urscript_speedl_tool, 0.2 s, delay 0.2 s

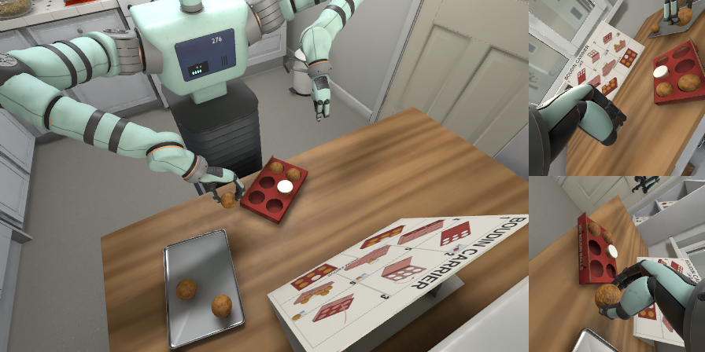R -120 531 355, 7 98 -20, 97 -3 22, 34, tips 13 13 105, 18 59 105, 3 59 106. L 138 466 579, 7 99 -11, -17 12 98, 0, tips 17 -37 68, 15 -39 104, 6 -36 62. Base. Camera 629, -4 78 62, 100 5 0

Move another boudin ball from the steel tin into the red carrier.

speedl(in_tool([0.105, 0.208, -0.006, -0.07, -0.03, -0.42]), a=5) # right
rq_move(195) # right
set_thumb([0.000, 0.000, 0.000]) # right
set_index([0.000, 0.000, 0.000]) # right
set_middle([0.000, 0.000, 0.000]) # right
speedl(in_tool([0.000, 0.000, 0.000, 0.00, 0.00, 0.00]), a=5) # left
rq_move(255) # left
set_thumb([0.000, 0.000, 0.000]) # left
set_index([0.000, 0.000, 0.000]) # left
set_middle([0.000, 0.000, 0.000]) # left
set_base([0.000, 0.000, 0.00])
